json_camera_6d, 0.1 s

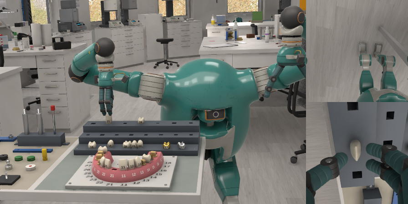R -167 31 1652, 4 99 16, -14 17 -98, 23, tips 0 -21 146, 12 19 147, -12 19 147. L 439 -32 1411, 4 97 22, -100 5 -2, 126, tips 0 75 145, 12 -74 147, -12 -74 147. Base. Camera 510, -4 -97 -22
{"right": {"position": [-0.167, 0.031, 1.652], "rotation": [0.989, -0.016, -0.149, -0.144, 0.167, -0.975], "gripper": 0.023, "thumb": [0.000, -0.021, 0.146], "index": [0.012, 0.019, 0.147], "middle": [-0.012, 0.019, 0.147]}, "left": {"position": [0.439, -0.032, 1.411], "rotation": [0.031, 0.221, -0.975, -0.999, 0.048, -0.021], "gripper": 0.126, "thumb": [0.000, 0.075, 0.145], "index": [0.012, -0.074, 0.147], "middle": [-0.012, -0.074, 0.147]}, "base": [0.000, 0.000, 0.000]}

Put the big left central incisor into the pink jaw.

{"right": {"position": [-0.167, 0.031, 1.652], "rotation": [0.989, -0.017, -0.150, -0.144, 0.173, -0.974], "gripper": 0.023, "thumb": [0.000, -0.020, 0.146], "index": [0.012, 0.019, 0.147], "middle": [-0.012, 0.019, 0.147]}, "left": {"position": [0.439, -0.032, 1.411], "rotation": [0.031, 0.221, -0.975, -0.999, 0.048, -0.021], "gripper": 0.126, "thumb": [0.000, 0.075, 0.145], "index": [0.012, -0.074, 0.147], "middle": [-0.012, -0.074, 0.147]}, "base": [0.000, 0.000, 0.000]}
